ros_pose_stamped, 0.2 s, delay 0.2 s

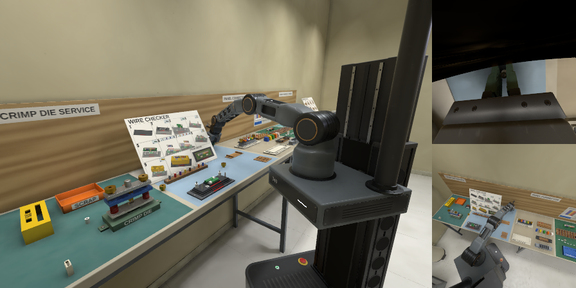R 327 -652 20, 26 -36 -90, -81 -59 0, 11. Base. Camera 539 588 366, -19 -95 -26, -98 21 -3
pose: {position: {x: 0.3275, y: -0.6523, z: 0.0198}, orientation: {x: 0.868, y: -0.442, z: 0.201, w: 0.103}}
gripper: {position: 0.0112}
base: {forward: 0.0000, left: 0.0000, turn_left: 0.000}

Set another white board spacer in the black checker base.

pose: {position: {x: 0.3273, y: -0.6513, z: 0.0276}, orientation: {x: 0.866, y: -0.446, z: 0.200, w: 0.104}}
gripper: {position: 0.0086}
